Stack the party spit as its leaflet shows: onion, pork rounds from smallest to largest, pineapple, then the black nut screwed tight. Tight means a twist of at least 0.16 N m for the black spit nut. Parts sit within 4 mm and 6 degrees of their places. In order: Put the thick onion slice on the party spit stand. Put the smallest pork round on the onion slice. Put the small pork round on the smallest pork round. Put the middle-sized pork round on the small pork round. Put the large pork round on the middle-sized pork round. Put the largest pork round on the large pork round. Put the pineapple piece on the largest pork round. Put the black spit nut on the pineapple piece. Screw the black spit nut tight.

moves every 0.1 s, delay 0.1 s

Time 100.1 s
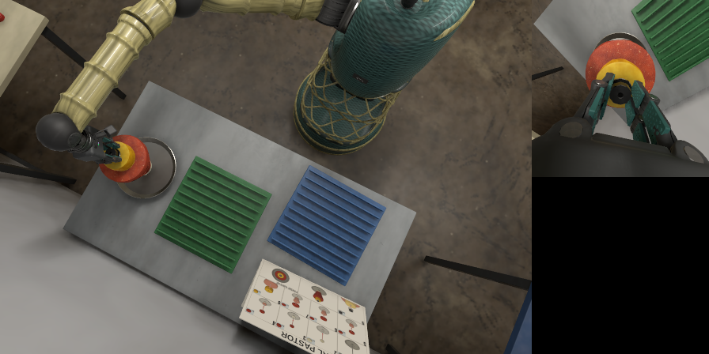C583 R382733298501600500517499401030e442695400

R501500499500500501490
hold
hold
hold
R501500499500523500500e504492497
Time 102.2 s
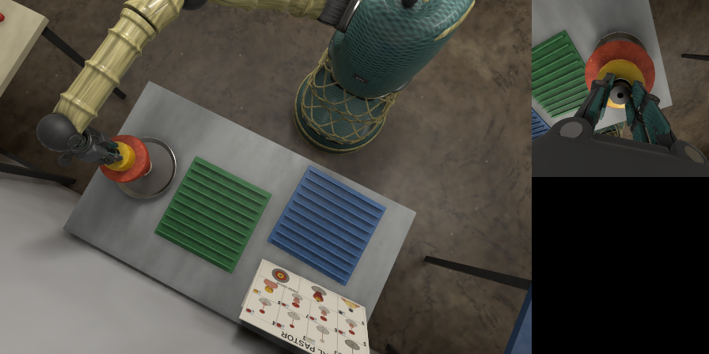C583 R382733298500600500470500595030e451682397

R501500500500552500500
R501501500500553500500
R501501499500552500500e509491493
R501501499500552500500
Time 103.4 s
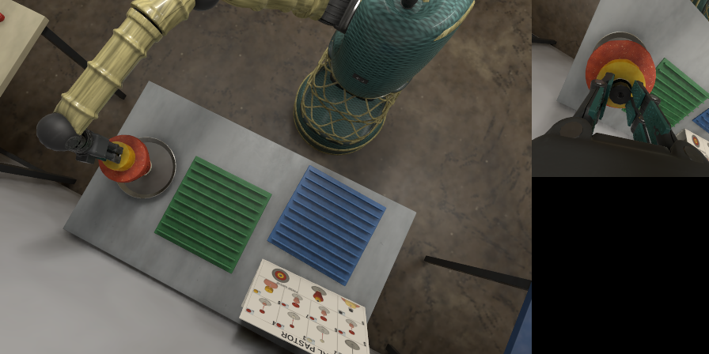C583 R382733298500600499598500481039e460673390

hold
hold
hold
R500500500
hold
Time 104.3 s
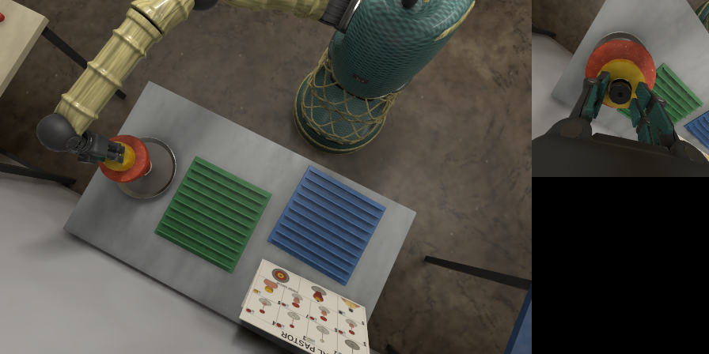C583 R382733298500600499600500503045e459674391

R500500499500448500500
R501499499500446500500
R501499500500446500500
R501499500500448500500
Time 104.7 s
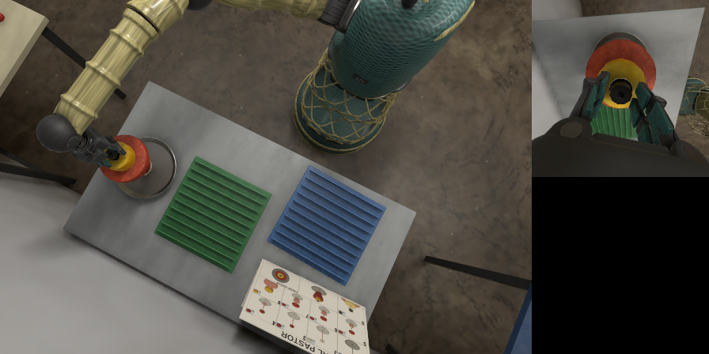C583 R382733298500600500567500574045e455678394

R501500499500447500500
R501499500500447500500
R501499500499447500500e494506505
R501499500499447500500
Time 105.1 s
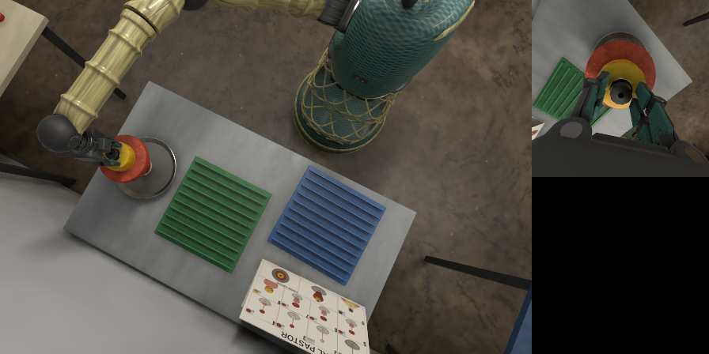C583 R382733298500600500492500600045e451682396

R501500500500447500500
R500500500500448500500
R500499500500448500500
R501499500500448500500
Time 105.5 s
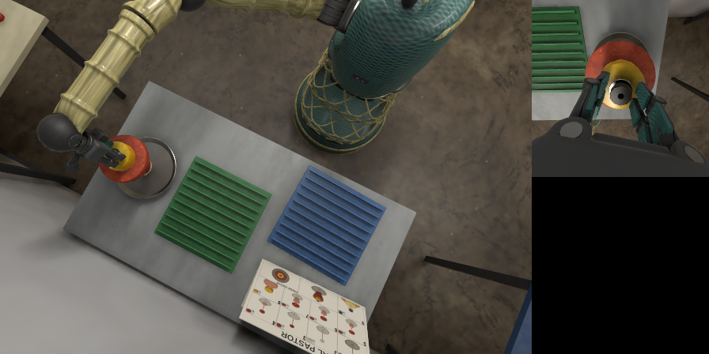C583 R382733298500600500423500564045e448685398

R501499500500447500500
R501500499500447500500
R501499500500448500500e497504501
R501499500500449500500
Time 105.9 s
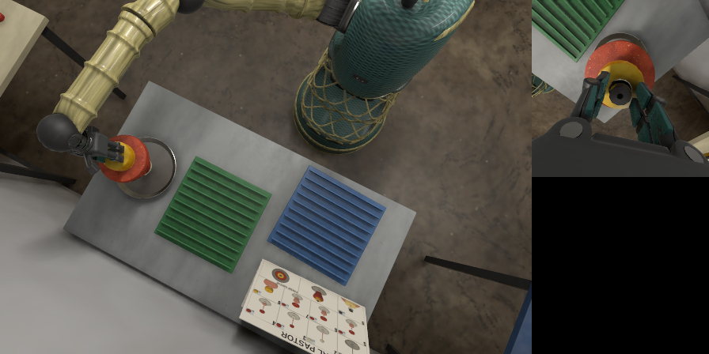C583 R382733298500600499401500489045e446689399

R501499500500450500500
R501500500500449500500
R501500500500449500500
R501499500500450500500
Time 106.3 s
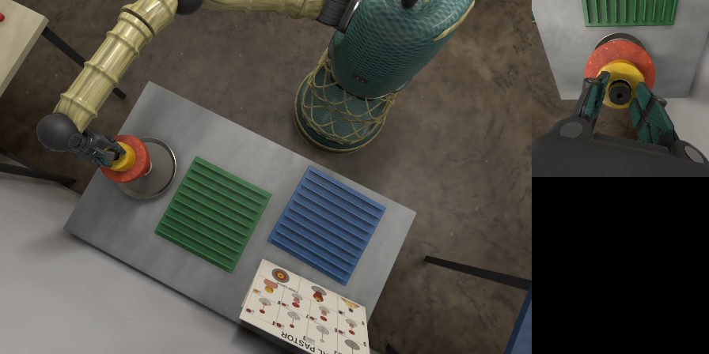C583 R382733298500600500437500423045e444691400

R501499499500449500500
R501500499500449500500
R500500500500459501460
R500499500500480501460
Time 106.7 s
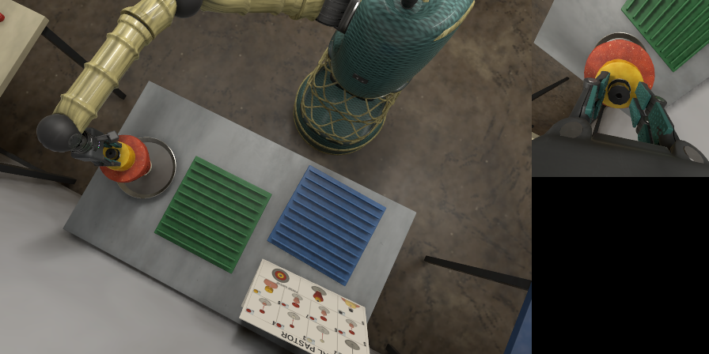C583 R382733298500600500507500400045e443694400

R502498500500496500460
R502499499500501500490
R502499499500501500490
R502499499500500500490
hold
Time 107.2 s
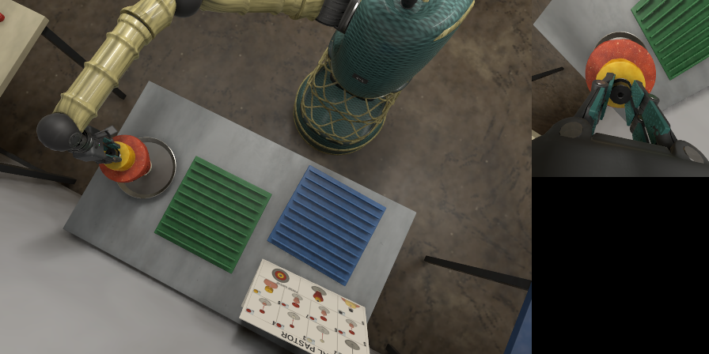C583 R381733298500600500516500401029e442695401

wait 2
R502499499500522500500e506490497
R502499499500544500500
R502499499500552500500
R501499499500553500500
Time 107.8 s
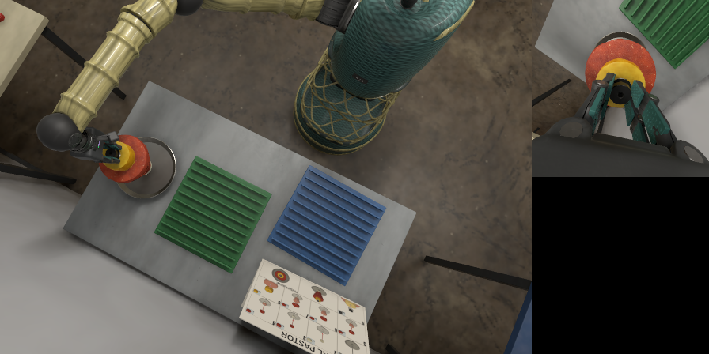C583 R381733298500600500484500401029e444692400

R501500499500554500500
R502500499500552500500
R501500499500552500500
R501500499500553500500e506491496
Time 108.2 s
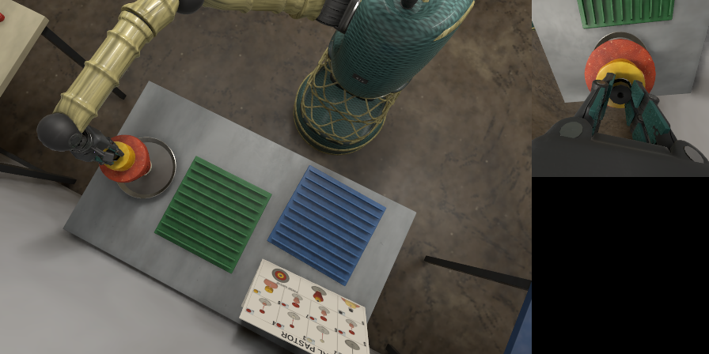C583 R381733298500600500419500442029e446690400

R501500499500553500500
R501500499500553500500
R501500499500553500500
R501500499500553500500
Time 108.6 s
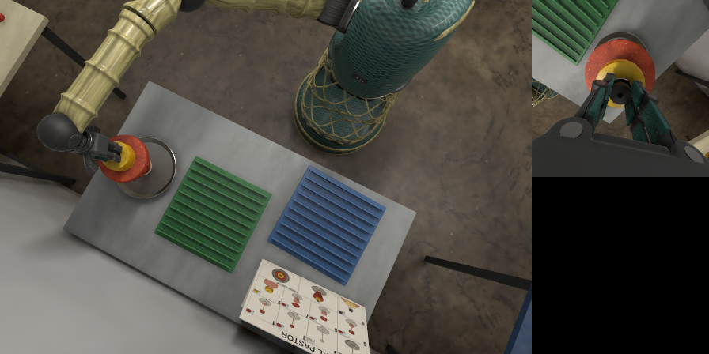C583 R382733298500600500401500517029e448686399

R501500499500552500500
R501500499500552500500
R501500499500552500500e508490495
R501500499500553500500
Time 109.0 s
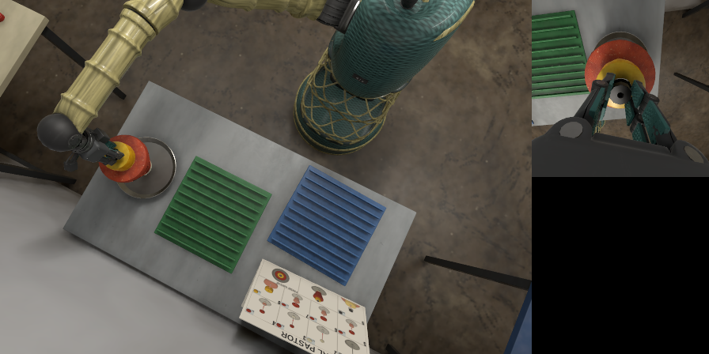C583 R382733298500600500443500582029e450683397

R501500499500552500500
R500500499500552500500
R500500500500552500500
R500500500500553500500
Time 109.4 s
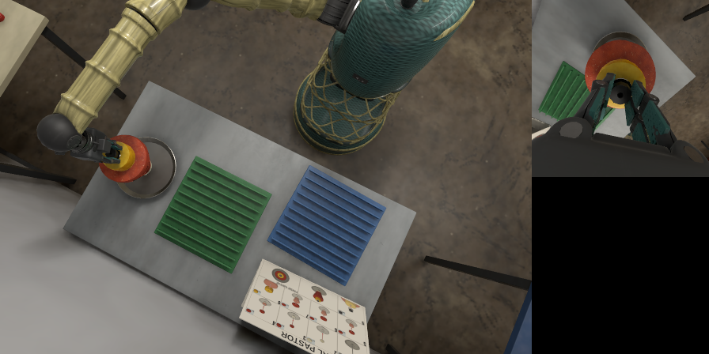C583 R382733298500600500519500598029e453680395

R501500500500554500500e510489493
R501500500501554500500
R501500500501555500500
R501500500501555500500
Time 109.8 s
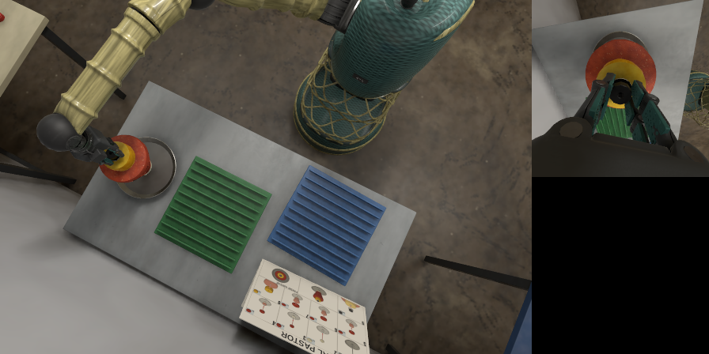C583 R382733298500600499585500553029e457676392

R501500500501551500500
R501500500501533500500
R501500500501517500516
R501500500500507500500
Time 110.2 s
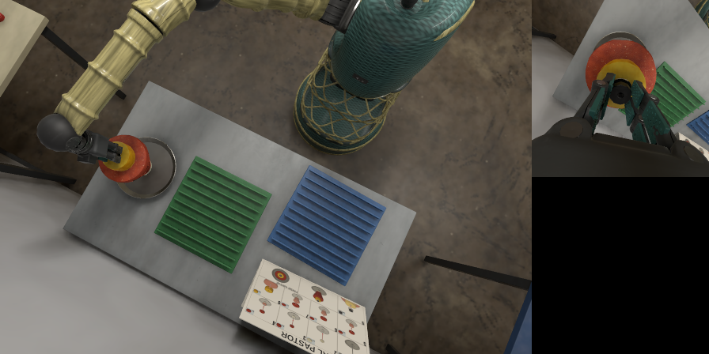C583 R382733298500600499599500487029e460673389

R501499500500502500500
hold
hold
R500500500500497500500
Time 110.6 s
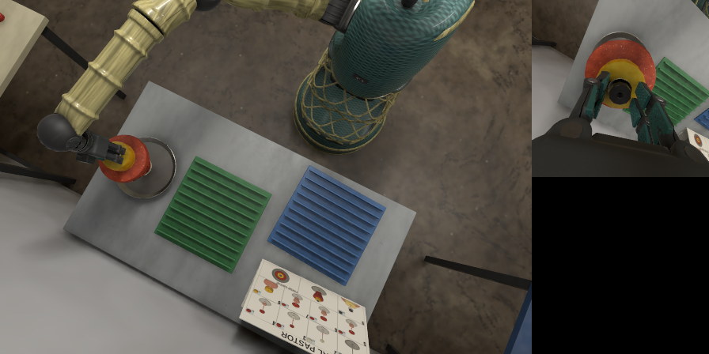C583 R382733298500600500598500480045e461673389

R501499500500478500500
R501499500500457500500
R500500500500449500500
R501500500500447500500
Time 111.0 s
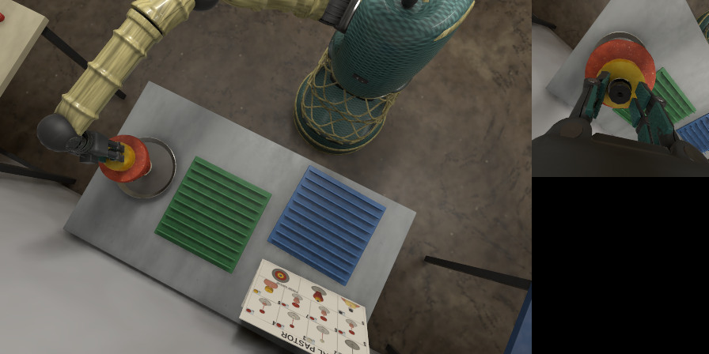C583 R382733298500600500599500513045e459674391

R501499500500447500500
R501498500500447500500
R501499500500447500500
R501500499499448500500
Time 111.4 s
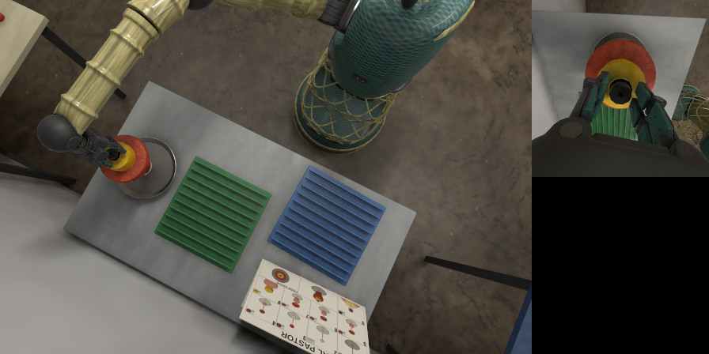C583 R382733298500600500559500581045e454678394

R501500499499447500500
R501499500500447500500
R501499500500447500500e495506502
R501500500500448500500
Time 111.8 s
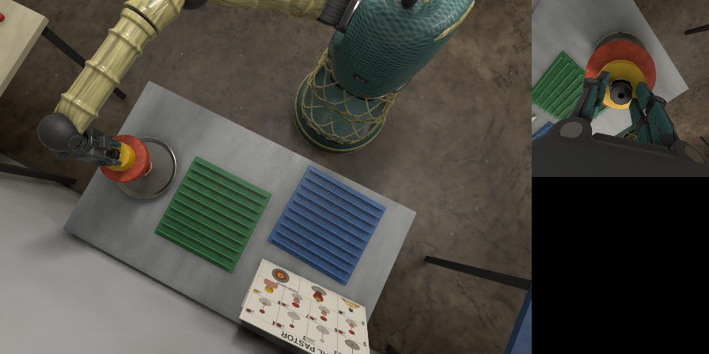C583 R382733298500600500482500598045e451682397

R501499500500448500500
R500499500500447500500
R500500500500447500500
R501500500500447500500
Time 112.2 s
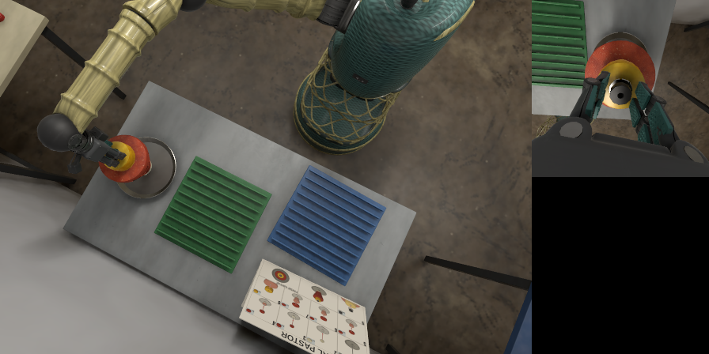C583 R382733298500600500417500555045e448685398

R501499500500447500500
R501499499500448500500
R501499499500449500500
R501500500500450500500e497504501
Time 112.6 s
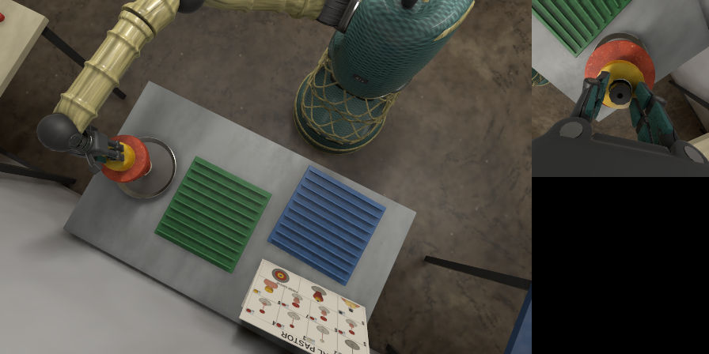C583 R382733298500600500402500479045e446689399

R501500500500450500500
R501499500500449500500
R501499500500449500500
R501499500500449500500
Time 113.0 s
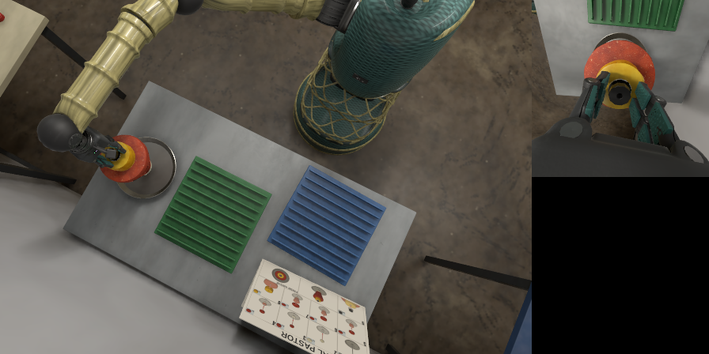C583 R382733298500600499444500417045e444692400

R501499500500450500500
R501500500500460500460
R500500500500481501460
R501499500500496501460
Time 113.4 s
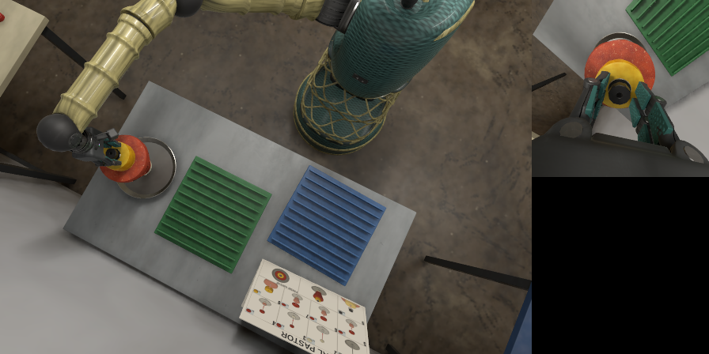C583 R382733298501600499513499401044e443694400

R502498499500500500469
hold
hold
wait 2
R501499499500523500500e505491497
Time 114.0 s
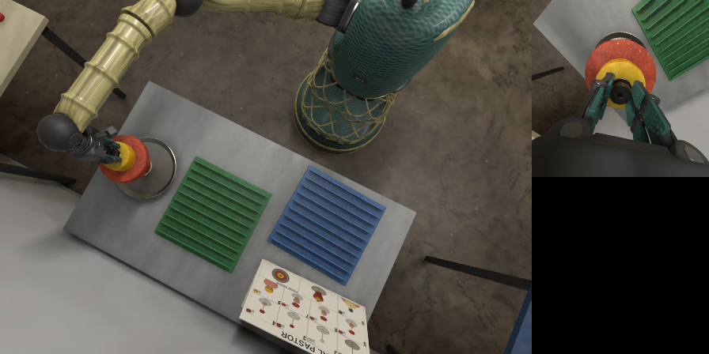C583 R381733298500600500517500401031e443695401

R501499499500545500500
R501499499500552500500
R501499499500553500500
R501499499500553500500
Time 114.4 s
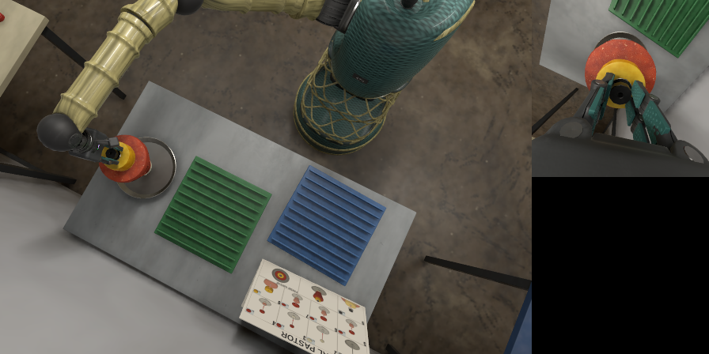C583 R381733298500600500465500406031e444691400

R501499499500552500500
R501499499500553500500e507490496
R501499499500553500500
R501499499500553500500
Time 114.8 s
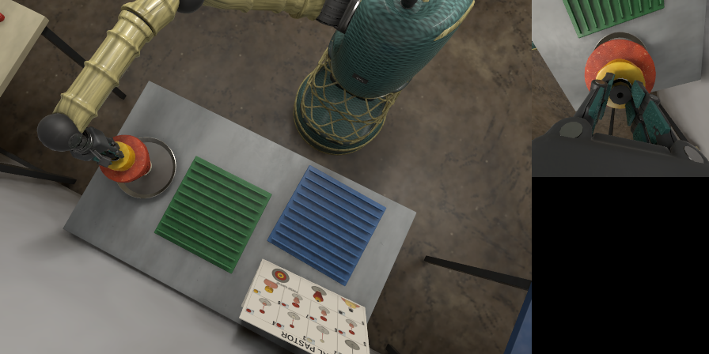C583 R381733298500600500409500459031e446688399

R501499499500552500500
R501500499500552500500
R501500499500552500500
R501500499500552500500
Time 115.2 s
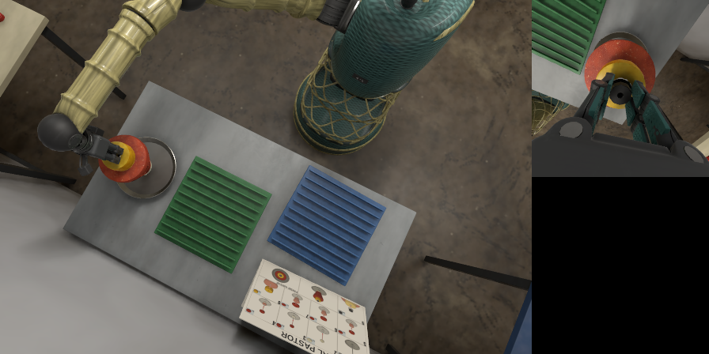C583 R382733298500600500407500537031e449685398

R501500499500552500500
R501500499500552500500e508490494
R501500499500552500500
R501500499500552500500
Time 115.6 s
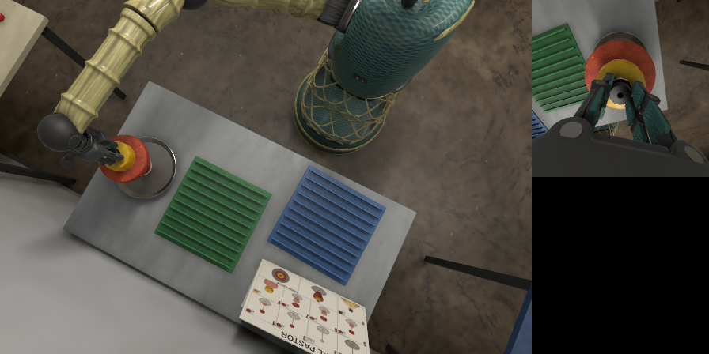C583 R382733298500600500462500592031e451681396

R501500499500552500500
R501500500500553500500
R501500500500553500500
R501500500500554500500e511489491
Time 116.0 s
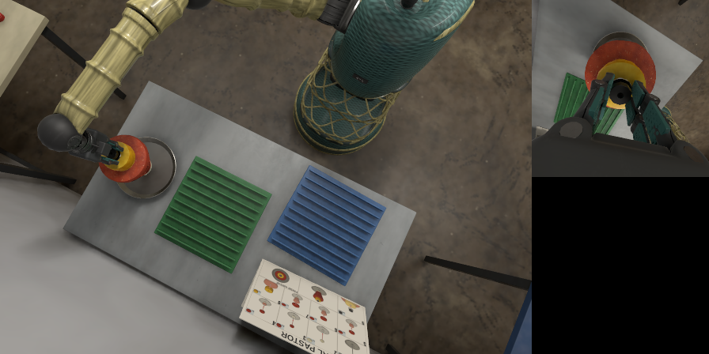C583 R382733298500600500539500592031e455678394

R501500500500555500500
R501500500501555500500
R501500500501555500500
R501500500501551500500
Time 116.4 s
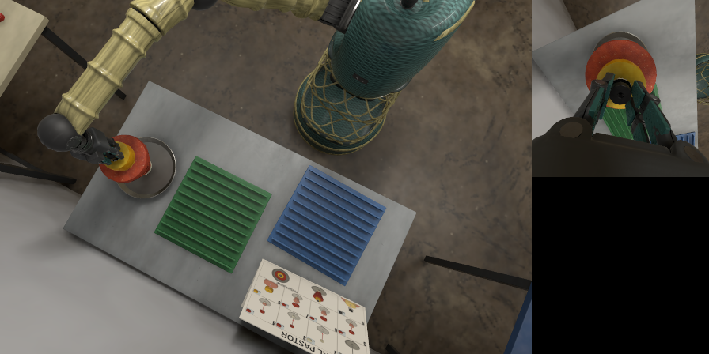C583 R382733298500600499594500534031e459674391

R501500500501534500500
R501500500500516500514e500500500
R501500500500506500500
R501500500501503500500e496504502
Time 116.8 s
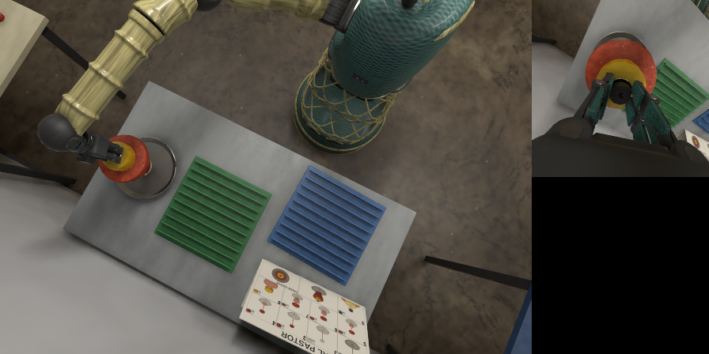C583 R382733298500600499598500482032e461672389

hold
hold
hold
hold
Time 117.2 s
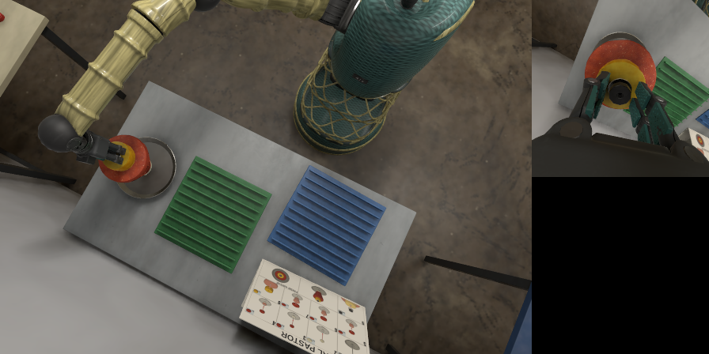C583 R382733298500600500598500479045e460673390

R501499500500477500500
R501499500500455500500
R500500500500448500500
R500500500500447500500
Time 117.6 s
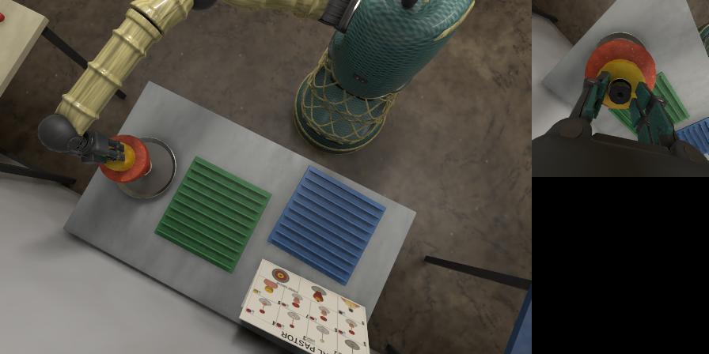C583 R382733298500600500597500522045e458675391

R501499500500447500500
R501498500500447500500
R501499500500447499500e493507504
R501500499500447499500
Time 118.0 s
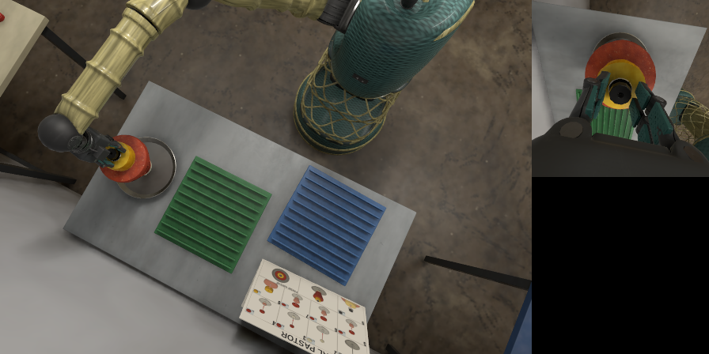C583 R382733298500600500551500586045e454679395

R501500499500447500500
R501499500499447500500
R501499500499447500500
R500500500500448500500
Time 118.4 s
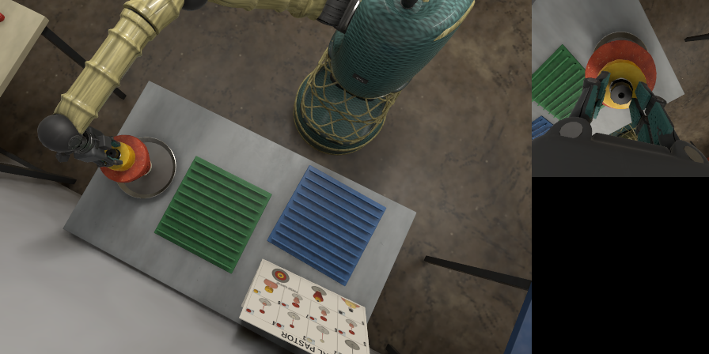C583 R382733298500600499474501596045e451682397

R501500500500447500500
R501499500500446500500
R501498500500447500500e497505501
R501499499500447500500
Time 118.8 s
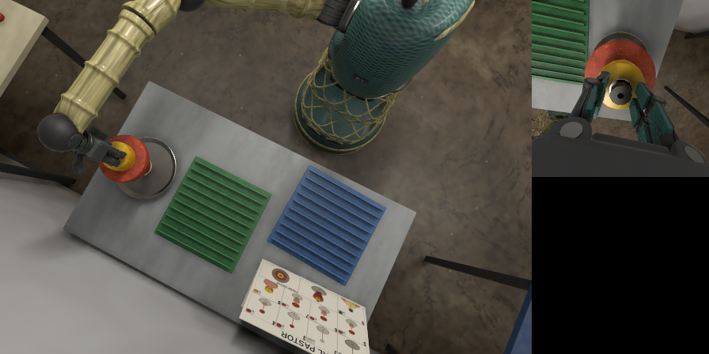C583 R382733298500600500412500547045e448686399

R501500499500447500500
R500500500500448500500
R500499501500450500500
R501499500500450500500
